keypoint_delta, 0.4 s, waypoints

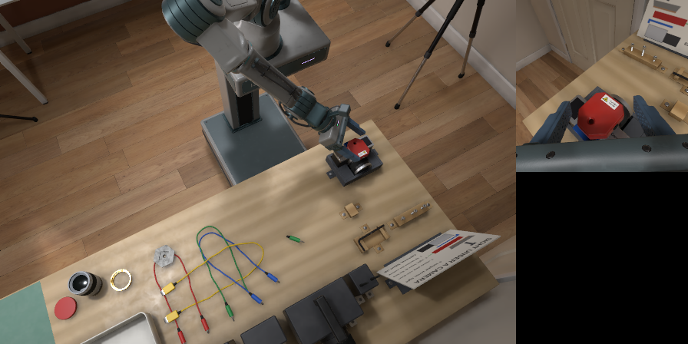R 269 872 472, 78 57 -25, -29 -1 -96, 80. Base. Camera 1841, -2 91 41, 100 2 0

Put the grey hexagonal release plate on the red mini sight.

R444453457419579501499509507 B500500500
